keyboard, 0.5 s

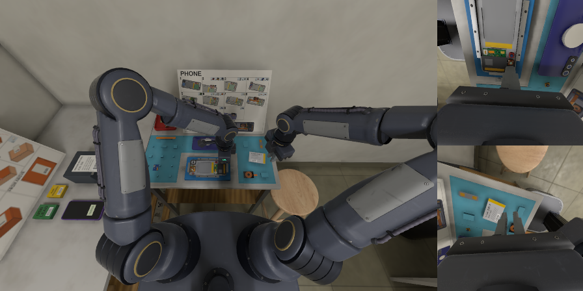R 217 588 338, 0 100 0, 35 0 -94, 13. L 22 647 357, 0 100 0, 1 0 100, 0. Base. Head 0 56. Camera 1444, 0 83 56, 100 0 0

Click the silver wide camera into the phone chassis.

R> s1 L> f4
